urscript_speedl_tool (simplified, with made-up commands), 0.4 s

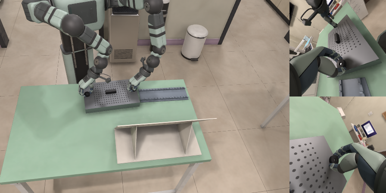R -211 990 820, 0 100 0, -83 0 -55, 23, tips 13 21 104, 20 56 105, 6 56 106, -9 36 46. L 40 990 880, -2 100 -1, 82 2 57, 22, tips 12 -20 104, 21 -55 105, 6 -55 105, -8 -36 47. Base. Camera 1048, 8 77 64, 99 -11 0

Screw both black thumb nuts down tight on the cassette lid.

right: speedl(in_tool([-0.001, -0.001, 0.001, 0.00, 0.01, 1.00]), a=5)
right: rq_move(230)
right: set_thumb([0.000, 0.000, 0.000])
right: set_index([0.000, 0.000, 0.000])
right: set_middle([0.000, 0.000, 0.000])
right: set_ring([0.000, 0.000, 0.000])
left: speedl(in_tool([-0.001, 0.001, 0.001, -0.01, 0.00, 1.00]), a=5)
left: rq_move(232)
left: set_thumb([0.000, 0.000, 0.000])
left: set_index([0.000, 0.000, 0.000])
left: set_middle([0.000, 0.000, 0.000])
left: set_ring([0.000, 0.000, 0.000])
set_base([0.000, 0.000, 0.000])
